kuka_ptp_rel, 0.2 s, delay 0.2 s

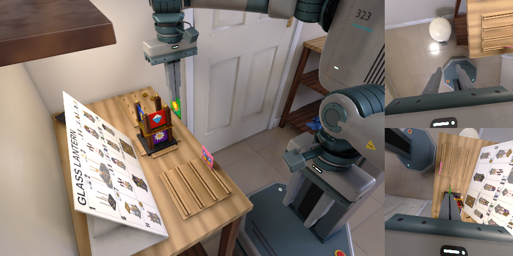R joints 86 53 -78 120 93 -98 -27, 515 -265 258, 0 2 -100, 100 7 0, 2. L joints 88 38 -94 138 84 -88 103, 406 141 178, 0 0 -100, 6 -100 0, 46. Torso joints 759. Base. Camera 719 265 630, -33 -67 -66, -90 45 -1

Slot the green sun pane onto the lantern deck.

R: PTP_REL {A1 -0.46, A2 3.03, A3 0.07, A4 -2.15, A5 -0.46, A6 0.20, A7 -5.22}
R: GRIP(0.0)
L: PTP_REL {A1 0.01, A2 0.04, A3 0.01, A4 -0.04, A5 0.02, A6 0.02, A7 -0.08}
